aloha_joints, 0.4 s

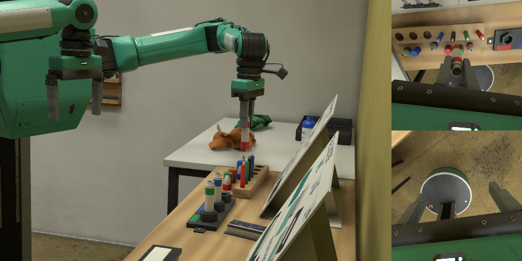R joints 106 50 -86 122 -73 98 -107, 458 -201 255, 0 0 -100, 0 -100 0, 110. L joints 110 52 -107 100 102 -88 51, 589 298 191, -1 0 -100, 8 -100 0, 20. Torso joints 531. Base. Camera 1360 -1026 453, -57 80 -19, 81 58 4
[1.922, 0.904, -1.862, 1.754, 1.781, -1.527, 0.896, 0.18, 1.851, 0.879, -1.504, 2.126, -1.269, 1.714, -1.866, 1.00, 0.531, 0.000, 0.000, 0.000]

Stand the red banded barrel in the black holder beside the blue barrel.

[1.886, 0.700, -1.846, 1.687, 1.800, -1.482, 1.030, 0.12, 1.852, 0.879, -1.503, 2.126, -1.267, 1.714, -1.866, 1.00, 0.530, 0.000, 0.000, 0.000]
